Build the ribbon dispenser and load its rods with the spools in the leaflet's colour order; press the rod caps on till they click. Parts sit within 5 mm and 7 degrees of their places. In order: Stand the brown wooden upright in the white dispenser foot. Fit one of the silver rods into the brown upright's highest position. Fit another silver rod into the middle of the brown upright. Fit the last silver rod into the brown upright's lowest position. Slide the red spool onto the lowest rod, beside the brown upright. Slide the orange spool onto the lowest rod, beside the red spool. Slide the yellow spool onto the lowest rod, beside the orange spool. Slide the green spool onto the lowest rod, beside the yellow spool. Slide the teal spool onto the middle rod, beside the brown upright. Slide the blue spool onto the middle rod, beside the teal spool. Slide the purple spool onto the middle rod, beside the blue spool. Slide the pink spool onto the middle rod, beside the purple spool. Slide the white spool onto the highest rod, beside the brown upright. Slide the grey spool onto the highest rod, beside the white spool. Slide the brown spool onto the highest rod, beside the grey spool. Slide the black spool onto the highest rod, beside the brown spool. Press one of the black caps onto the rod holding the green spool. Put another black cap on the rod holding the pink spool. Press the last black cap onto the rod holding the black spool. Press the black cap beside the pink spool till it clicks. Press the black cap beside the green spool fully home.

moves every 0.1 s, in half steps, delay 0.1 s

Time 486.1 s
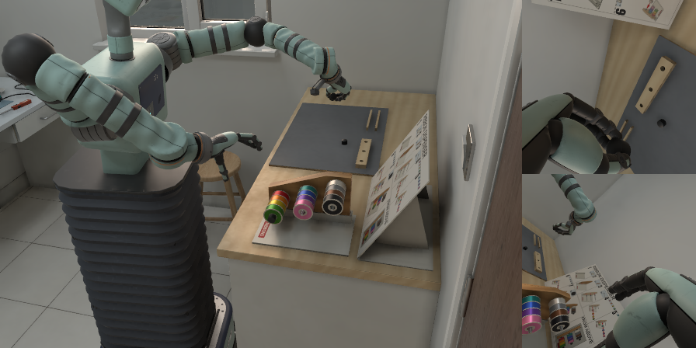C530 R484632494540587530570450551080t513490603i518589604m503590605e394562470 L553650630477568569404471497014t513475604i518449605m503448605e492601654

L496496504
hold
L498498504
hold
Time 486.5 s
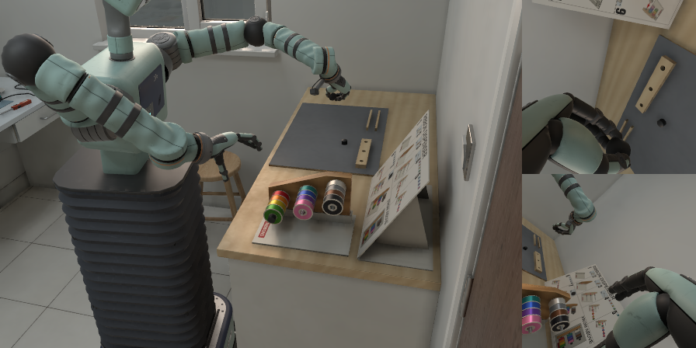C530 R484632494540587530570450551080t513490603i518589604m503590605e394562470 L553650630477568569404471497014t512475604i519449605m503448605e492601654

hold
B500497496
B499488485
B499476470
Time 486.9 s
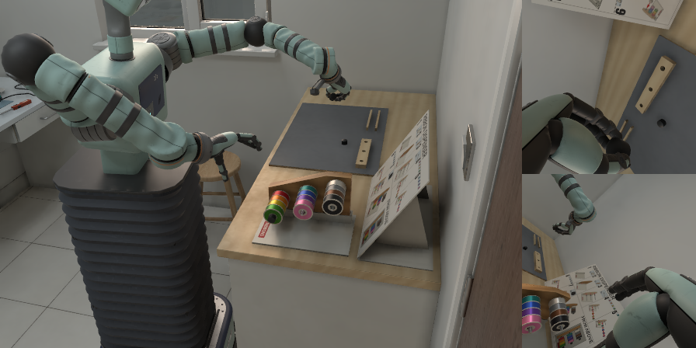C530 R483632494540587530570450551080t513490603i518589604m503590605e393562469 L553651629477568569404471497014t512475604i519449605m503448605e493601653

B498465455
B496456443
B495450435
B495447432
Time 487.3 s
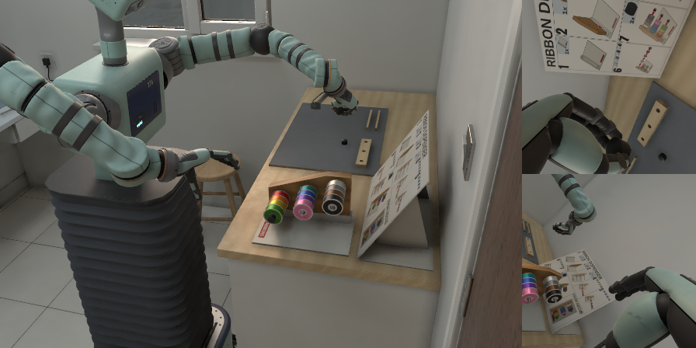C530 R468632469544587524576450542080t513490603i518589604m503590605e375562456 L555651595486568572405471510014t512475604i519449605m503448605e497601626

B496448433
B496452438
B497460448
B498470461
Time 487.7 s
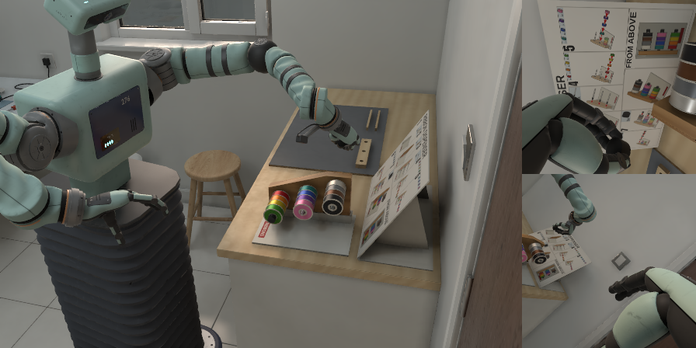C530 R436633434548586515583450525080t513490603i518589604m503590605e344562442 L547650540501568573409471529014t512475604i519449605m503448605e498601584

B499481476
hold
Lt503486496i498510496m501503499
hold
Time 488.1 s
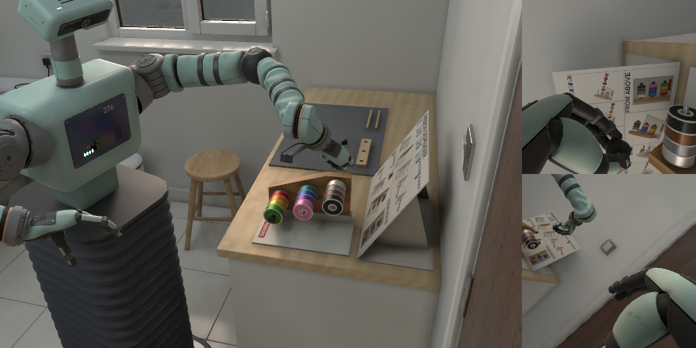C530 R422633423549586511584449519080t513490603i518589604m503590605e331562438 L540650519507568573411471536014t512475604i519449605m503448605e496602567

hold
Lt502486496
hold
hold
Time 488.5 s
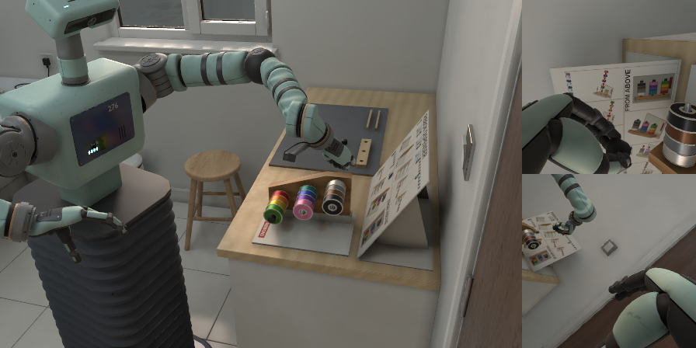C530 R424632425549587511585450519080t513490603i518589604m503590605e331562438 L542651521507568573411471536014t513475604i517449605m504448605e495601567

hold
hold
L490514504508502498500
L476530499518506497500
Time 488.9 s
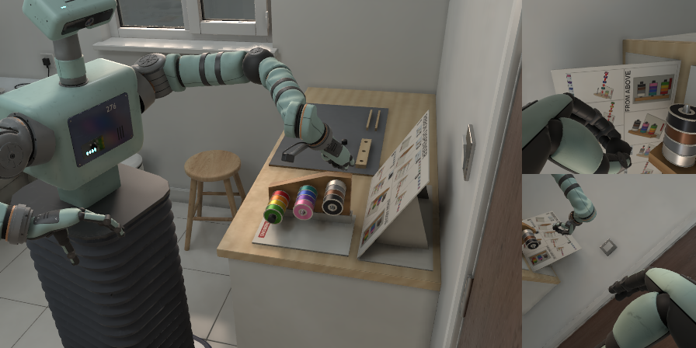C530 R423632424549586511584450519080t513490603i518589604m503590605e331562438 L541650520507568573411471536014t513475604i517449605m504448605e495601567

L468540497526508497500
L464546497530508497500
L462550499532508497500
L464550499532508495500t501485495i500511496
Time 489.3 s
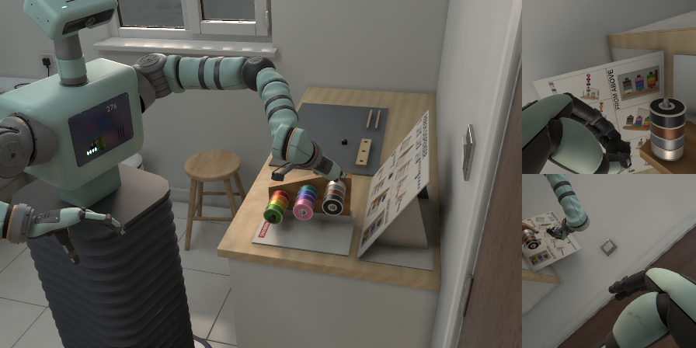C530 R423632424549587511584450519080t513490603i518589604m503590605e331562438 L536657520512556582412468535014t513475604i517449605m504448605e494606561

L464548499530508495500
L464548501530508497500t500486496i500510496
L464550501530508497500
L464550499530508497500
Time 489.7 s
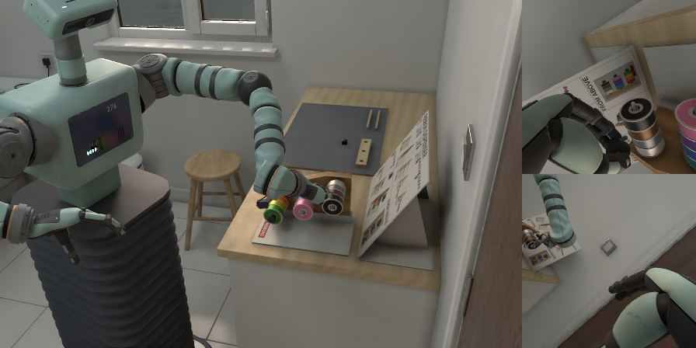C530 R423632424549587511584450519080t513490603i518589604m503590605e331562438 L528670519520531593413461531014t513475604i517449605m504448605e491613552

L464548499530508495500
L464548501528508495500t502486496
L470540501524508497500
L478530503518506499500
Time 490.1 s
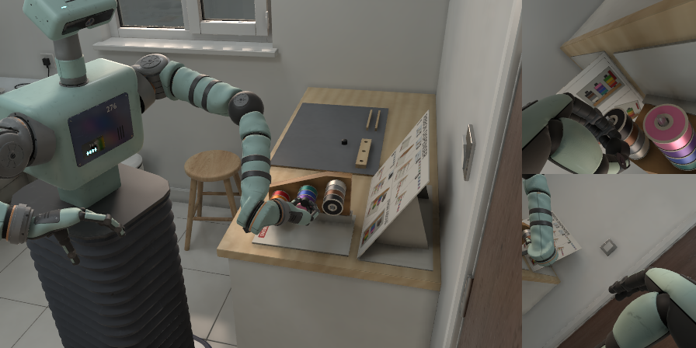C530 R423632424549587511584450519080t513490603i518589604m503590605e331562438 L521679519525511596414458528014t512475604i517449605m504448605e485623543

L488516504510502500500
hold
hold
hold
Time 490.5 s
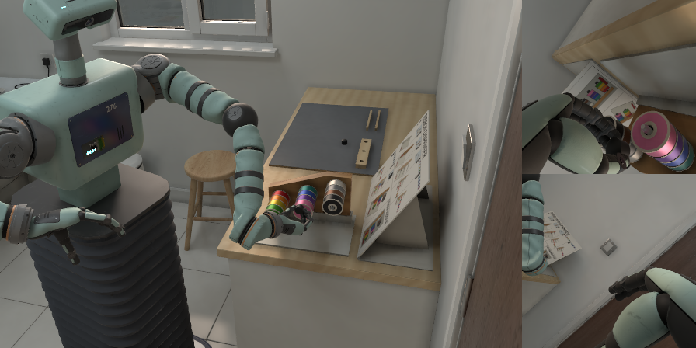C530 R423632424549587511584450519080t513490603i518589604m503590605e331562438 L518685518528500596414455525014t512475604i517449605m504448605e482627540

L502524506502500498500t503485496i499511497
L504548512506498496500
L505544518t503483495i499512496m500504499
L507526522502500498500t502481493i500514494m500505498
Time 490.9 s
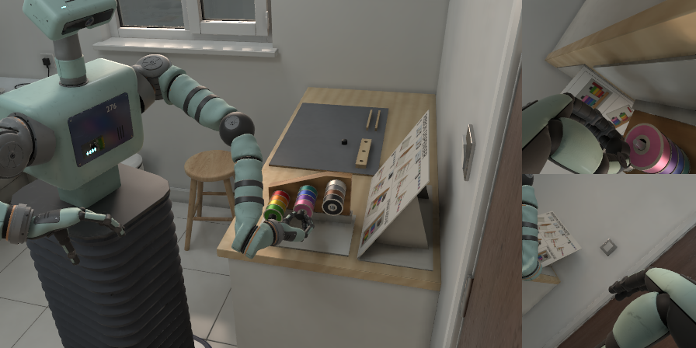C530 R423632424549587511584450519080t513490603i518589604m503590605e331562438 L518691520527496596413456523014t513475604i517448606m504448605e479633539

L505510524t502484494i500513495m500504498
L503500524500500500500t502485495i500512495
L503494522i499511496
L501494520
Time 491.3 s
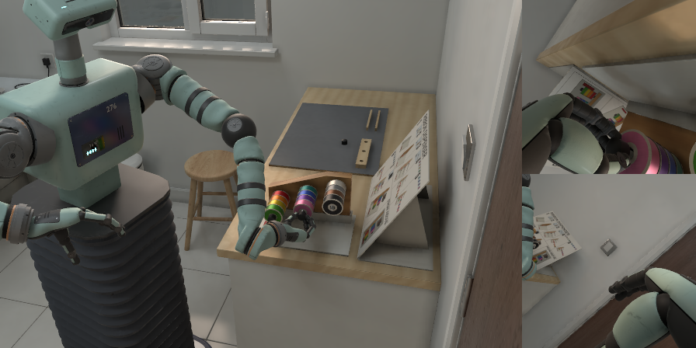C530 R423632424549587511584450519080t513490603i518589604m503590605e331562438 L520694524527495596413456522014t513475604i518449605m504448605e480636542

L501492518
L501490516
L501490516
L501490518t502484495i500512496
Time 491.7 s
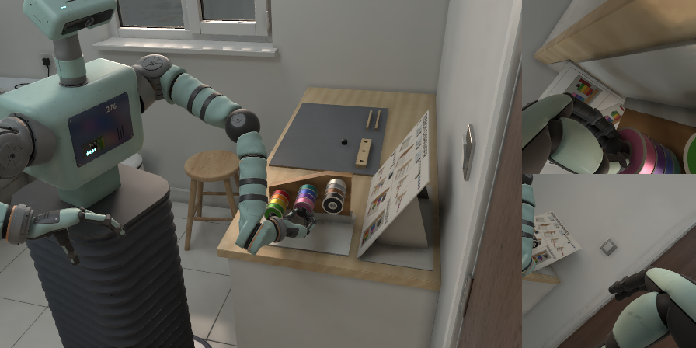C530 R423633423549586511584450519080t513490603i518589604m503590605e331562438 L520693527527496596413456523014t513475604i517449605m504448604e483633544

L503492520t502482494i500513495m500504499
L503492522t502480493i499515494m500505499
L503494522t502479492
Lm501506498
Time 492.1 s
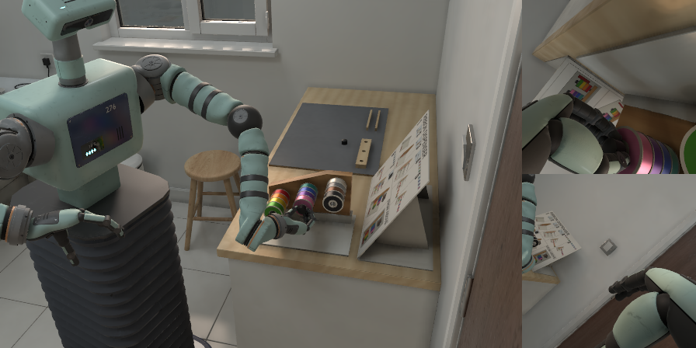C530 R423633423549586511584450519080t513490603i518589604m503590605e331562438 L520691529527496596413456523012t513474604i517451604m503448605e485631545

Lm501507497
hold
L504496514
L503496516
L505496518
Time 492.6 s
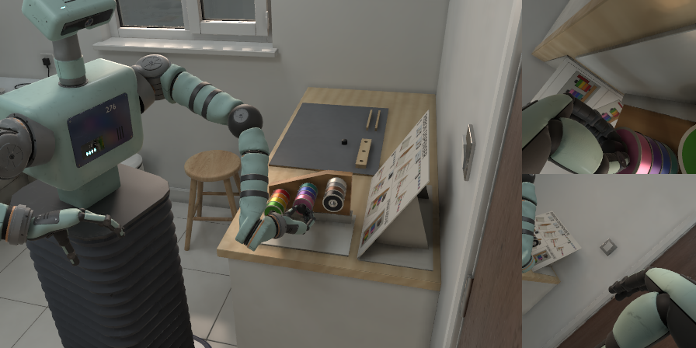C530 R423633423549586511584450519080t513490603i518589604m503590605e331562438 L520691529527496596413456523012t513474604i516452604m504448605e485631546

L505496518
hold
hold
L504498512
L502502506
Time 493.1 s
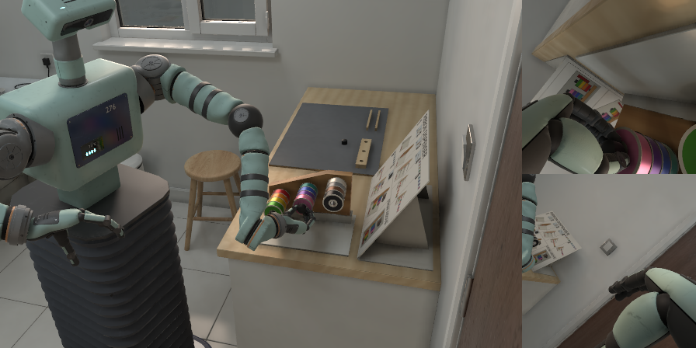C530 R423633423549586511584450519080t513490603i518589604m503590605e331562438 L520691529527496596413456523012t513474604i516452604m504448605e485631546

L498502502
L496502498
L496504492
L494504490500502500500
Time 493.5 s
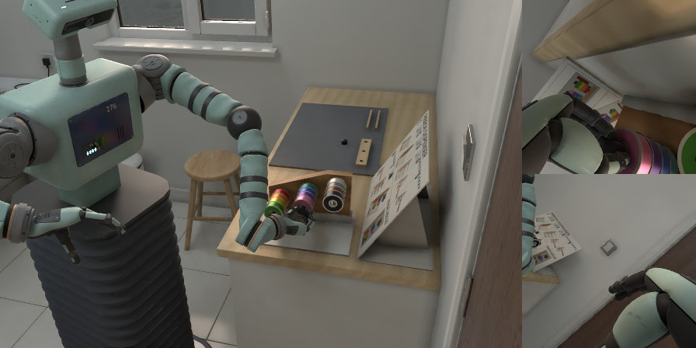C530 R423632424549587511584450519080t513490603i518589604m503590605e331562438 L520692528527496596413456522012t513474604i516451604m504448605e484632545

L496500494
Lt501485495i501509497m500504498
hold
hold
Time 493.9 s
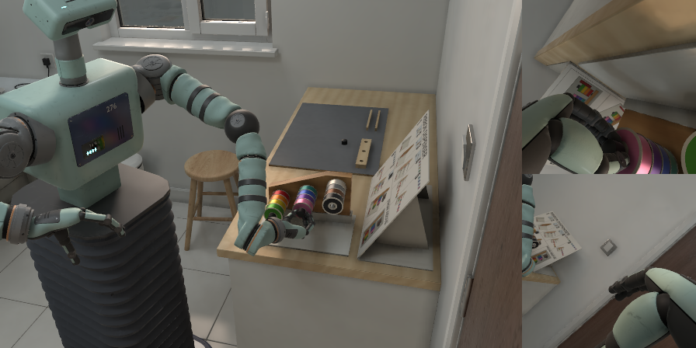C530 R423632424549587511584450519080t513490603i518589604m503590605e331562438 L519693526528496596413456523012t513474604i516451604m504448605e482634543

hold
hold
L498496502
hold
hold
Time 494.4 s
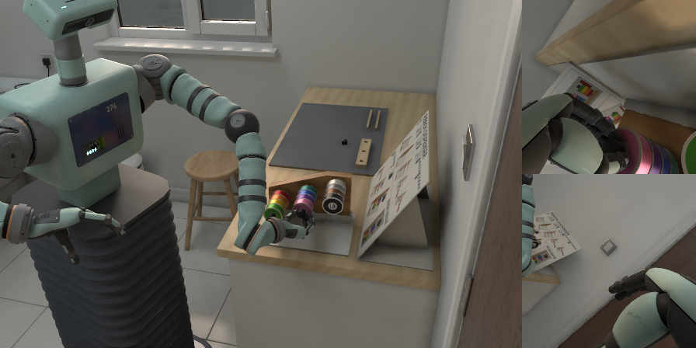C530 R423632424549587511584450519080t513490603i518589604m503590605e331562438 L519693526528496596413456523013t513474604i517451605m504447605e482634543

L502492508
L503490516t502486496
L503488520500498500500
L503490518
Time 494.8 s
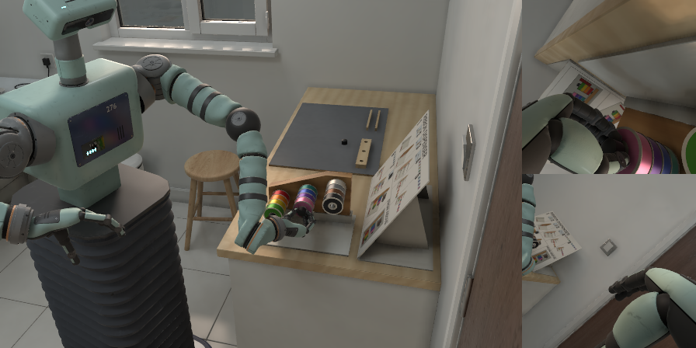C530 R423632424549586511584450519080t513490603i518589604m503590605e331562438 L520692527528496596413456523013t513474604i517451605m504447605e484632544

L504492514t502484495i500511496m500506498
Lt502481493i499512495
Lt502479492i499513495m500507498
hold
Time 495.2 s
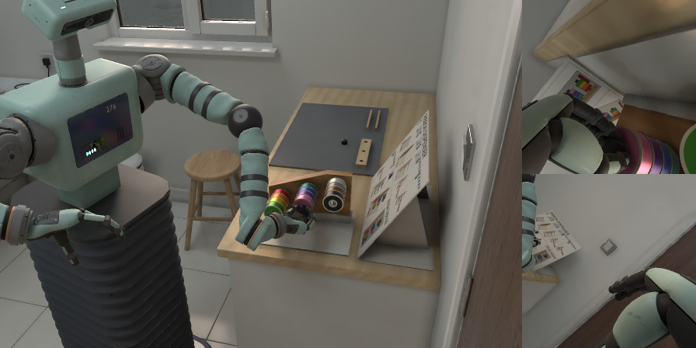C530 R423633423549586511584450519080t513490603i518589604m503590605e331562438 L520691528527495596413456523012t513474604i518452604m503448605e485631545

hold
L502498508t501489497i500506498m501503499
L502498506t500501500i499500500m500500499
L500496504i500499500m500499500
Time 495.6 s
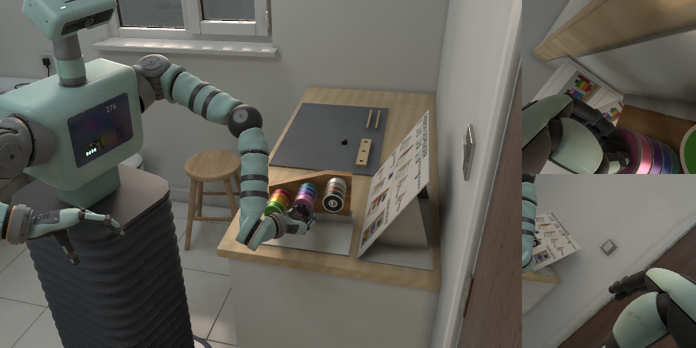C530 R423632424549586511584450519080t513490603i518589604m503590605e331562438 L520691528527496596413456522013t513475604i517451604m503448605e485631545

L498496502t500501500i500498500m500498500
L498498502t500501500i500498500m500497500
L498498500t500502500i500497500m500497500
L498496498t500508500i500489500m500492500
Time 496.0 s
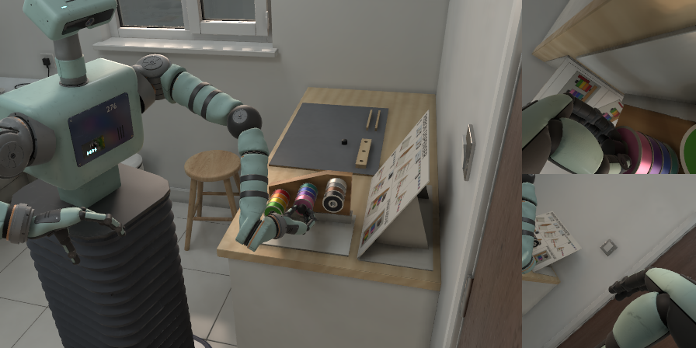C530 R423632424549587511584450519080t513490603i518589604m503590605e331562438 L520691528527496596413456522017t513477604i517449604m503445605e484631545

L496496494t500507500i500486500
L491494476i500487500
L487486458498500500500i500495501
L497466460492498500500i500501501
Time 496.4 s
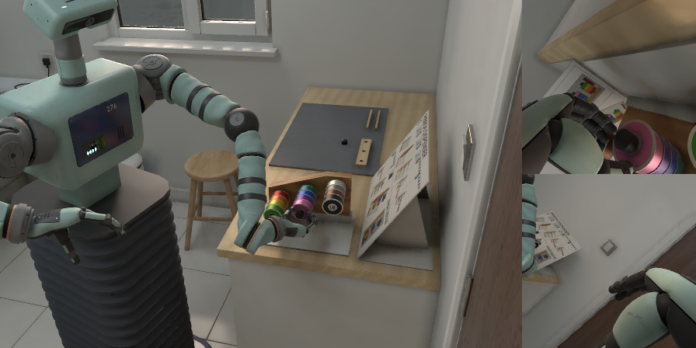C530 R423632424549587511584450519080t513490603i518589604m503590605e331562438 L519691525527495596413456522033t513483604i517437604m503438605e482632542

L513448470484496501500
L529438485476496501500
L540432495470494501500
L544430499466492501500
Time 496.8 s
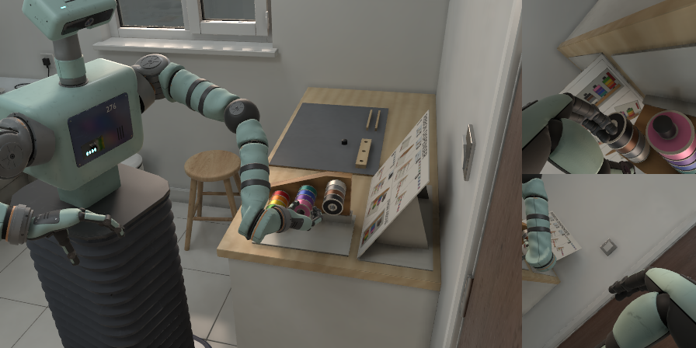C530 R423633424549586511584450519080t513490603i518589604m503590605e331562438 L523680517524509597413459526034t513484604i517437605m503438605e483625541

L544430501466492501500e529454539
L544430499466494503500
L544430499466494501500
L544430501466492501500
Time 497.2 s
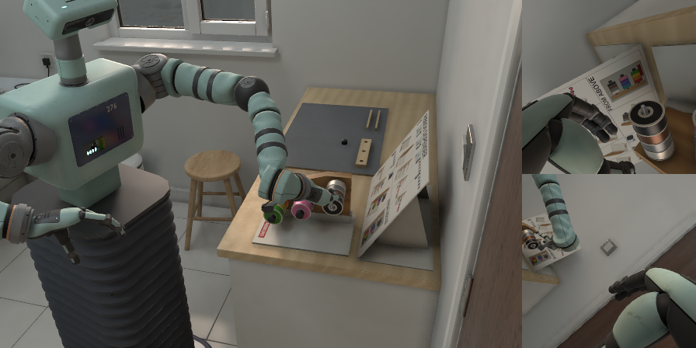C530 R423632424549586511584450519080t513490603i518589604m503590605e331562438 L533666516518535592412465531034t513484604i517438605m503438605e490614549

L544432501466492503500
L546432502466494501500
L544434503468494501500
L536442503472494501500
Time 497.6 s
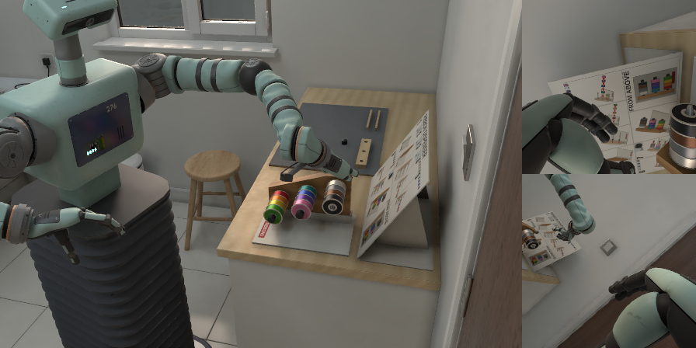C530 R423632424549586511584450519080t513490603i518589604m503590605e331562438 L543652516513558581410472534034t513484604i517438605m503438605e493605557

L526454503478496501500
L516474503488498500500
hold
hold
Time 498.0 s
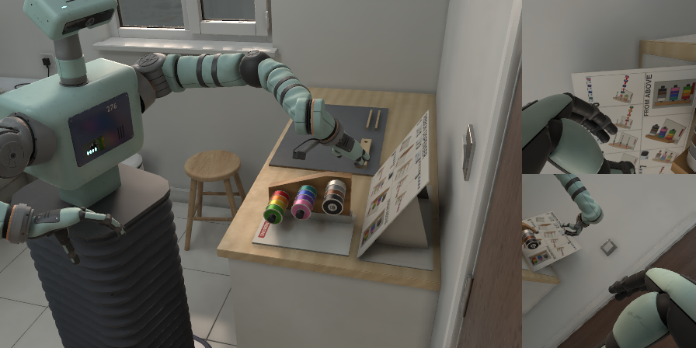C530 R423632424549587511584450519080t513490603i518589604m503590605e331562438 L548645515510568573409476535034t513484604i517438605m503438605e493601560

hold
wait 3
L496498504
hold
hold
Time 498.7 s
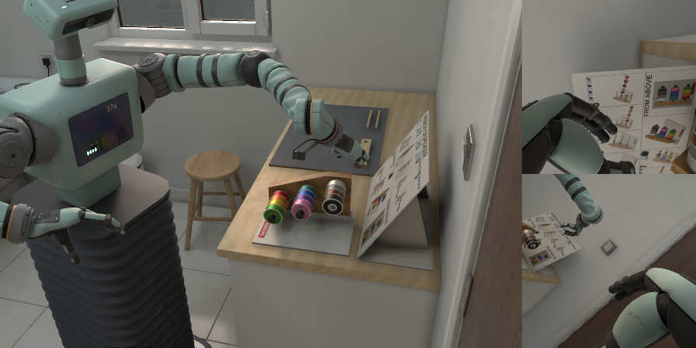C530 R423632424549587511584450519080t513490603i518589604m503590605e331562438 L548645515510568573409477535034t513484604i517438605m503438605e494601560

hold
B500503503
B500511514
L502498506 B501523529
B501534543
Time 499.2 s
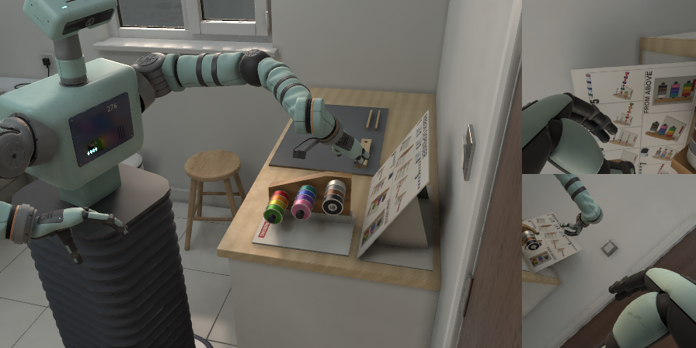C530 R426633425549586513584449520080t513490603i518589604m503590605e334562439 L548644519509567573409477533034t513484604i517438605m503438605e494601564

B500544554
B500551563
B500555568
B500556570
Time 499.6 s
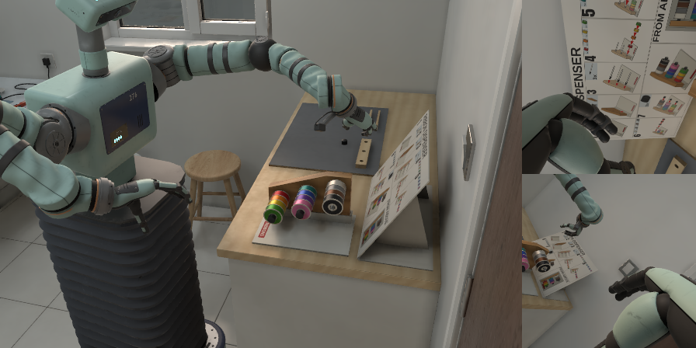C530 R454632451546587520580450534080t513490603i518589604m503590605e360562449 L560645563497568573405476518034t513484604i517438605m503438605e499601599

B500555569
B500551564
B500544554
B500535543
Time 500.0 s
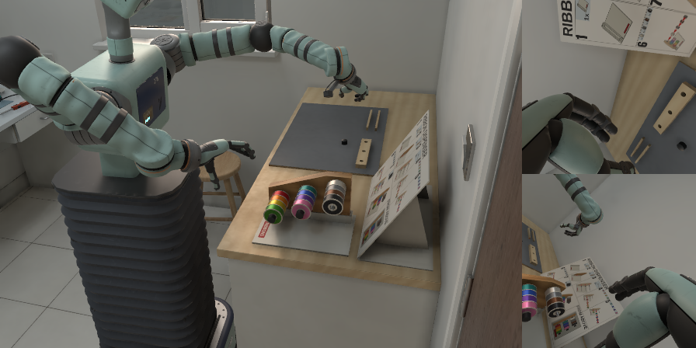C530 R480632485542587528572450548080t513490603i518589604m503590605e392562467 L564645615484568572403476500034t513484604i517438605m503438605e496601642

B500524530
B500512515
hold
hold
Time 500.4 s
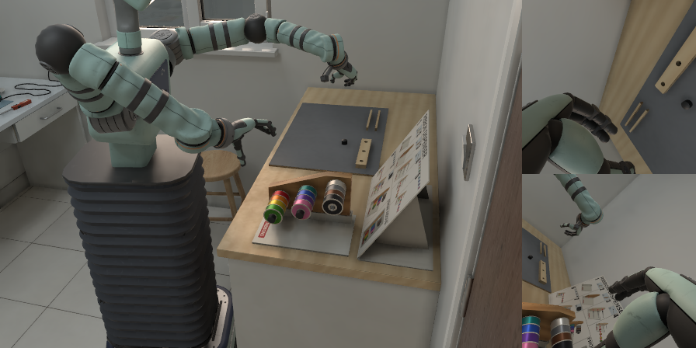C530 R493632511538587532566450556080t513490603i518589604m503590605e404562478 L561645649475568569403476489034t513484604i517438605m503438605e492601662

hold
hold
hold
hold
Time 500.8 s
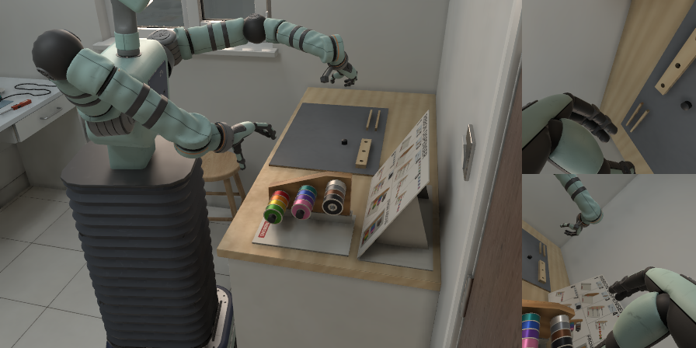C530 R493633508538586533566450556080t513490603i518589604m503590605e405562478 L560645647476568569403477489034t513484604i517438605m503438605e492601662

hold
hold
hold
L502520512490498496500t500501500i500499500m500498500
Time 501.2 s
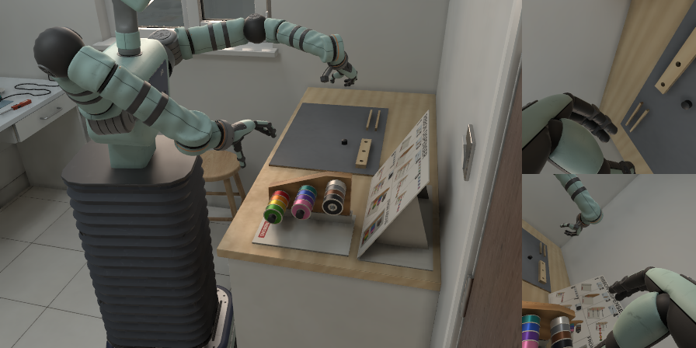C530 R493632509538587532566450556080t513490603i518589604m503590605e404562478 L561645648475568569403476489034t513484604i517438605m503438605e492601662

L507546526480496491500t500507500i500493500m500493500
L509562536472494489500t500510500i500490500m500490500
L509568540468494487500
L509570538468494485500
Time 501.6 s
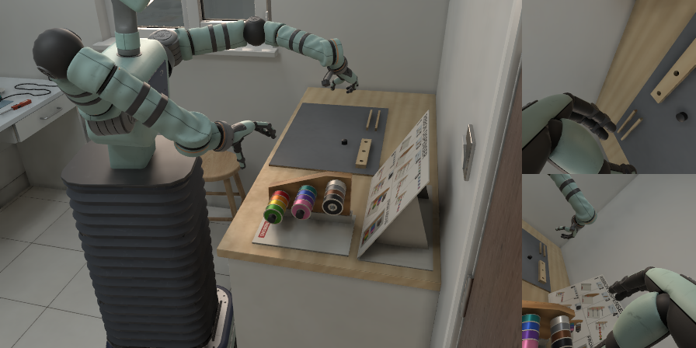C530 R493633508538586533566450556080t513490603i518589604m503590605e404562478 L562652650477575562403479489041t513487604i517434606m503434605e491605668

L511570538468492485500
L511570538468492485500
L511570538468494485500
L509570538466494485500
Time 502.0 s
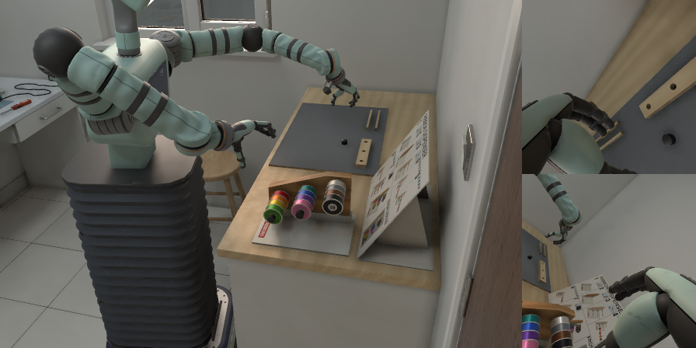C530 R493632509538587533566450556080t513490603i518589604m503590605e404562478 L565669658483590541402487487054t513494604i517428605m503428605e487614679

L509572538466494485500
L511572540468494485500
L511572538468494485500e483542519
L507562532472494487500
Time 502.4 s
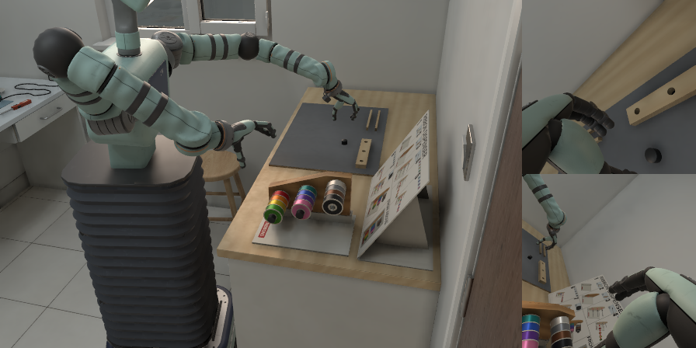C530 R493632509538587533566450556080t513490603i518589604m503590605e404562478 L568685665492598518401494485054t513494604i517428605m503428605e483623687

L505546524480496489500
L502524514488498494500
hold
hold
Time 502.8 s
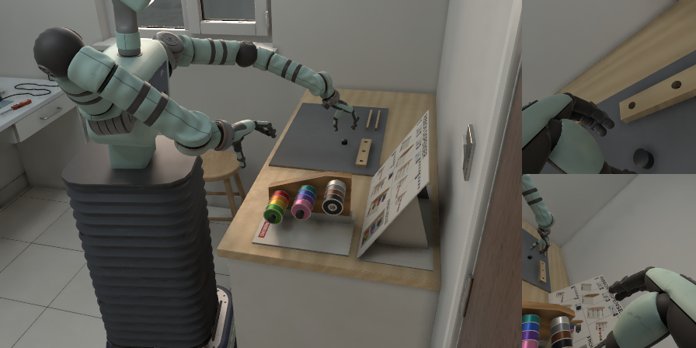C530 R493632509538587533566450556080t513490603i518589604m503590605e404562478 L570698671499600500402499482054t513494604i517428605m503428605e480630689

L498496500
L498500500t500496500i500502500m500503500
L500514500t500494500i500505500m500505500
L500528500t500494500
